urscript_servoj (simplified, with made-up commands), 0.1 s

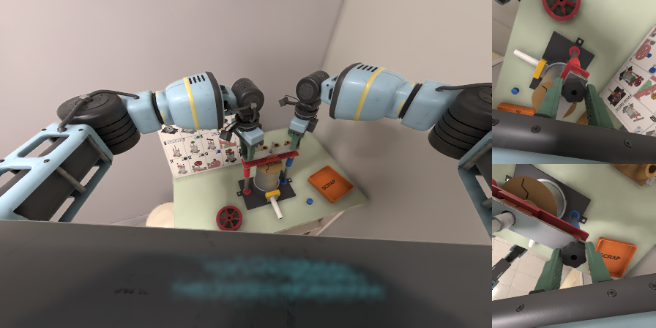R joints 102 24 -105 73 99 -79 167, 544 -157 267, -1 0 -100, 87 -49 -1, 33. L joints 94 12 -91 79 -92 87 -167, 480 20 268, 0 -1 -100, 81 59 -1, 32. Torso joints 519. Base. Camera 85 4 688, 64 3 -77, 5 -100 0
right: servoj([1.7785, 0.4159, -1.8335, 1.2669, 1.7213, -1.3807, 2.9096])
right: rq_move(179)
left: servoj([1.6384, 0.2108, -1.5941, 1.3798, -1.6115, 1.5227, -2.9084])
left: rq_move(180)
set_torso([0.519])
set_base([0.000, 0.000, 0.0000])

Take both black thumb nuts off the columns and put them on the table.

right: servoj([1.7790, 0.4169, -1.8328, 1.2691, 1.7210, -1.3817, 2.9113])
right: rq_move(254)
left: rq_move(254)
set_base([0.000, 0.000, 0.0001])
